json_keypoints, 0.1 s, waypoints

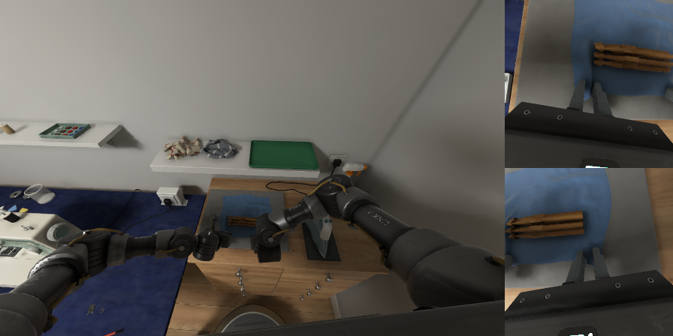R 445 -79 889, 58 -1 -82, -1 -100 0, 16. L 472 95 889, 55 -16 -82, -29 -96 -1, 16. Base. Head -5 45. Camera 129 -7 1644, 70 -6 -71, -9 -100 0
{"right": {"points": [375.6, -78.2, 986.9, 445.0, -60.9, 888.8, 444.5, -97.3, 888.8]}, "left": {"points": [405.6, 114.5, 987.1, 466.7, 77.9, 888.8, 477.1, 112.5, 889.0]}, "base": [0.0, 0.0, 0.000], "head": [-0.087, 0.787]}

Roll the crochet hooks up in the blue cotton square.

{"right": {"points": [376.2, -71.1, 985.1, 444.9, -58.0, 886.6, 444.7, -85.6, 886.7]}, "left": {"points": [403.6, 110.8, 984.3, 466.5, 77.9, 886.6, 474.5, 103.8, 886.8]}, "head": [-0.080, 0.787]}
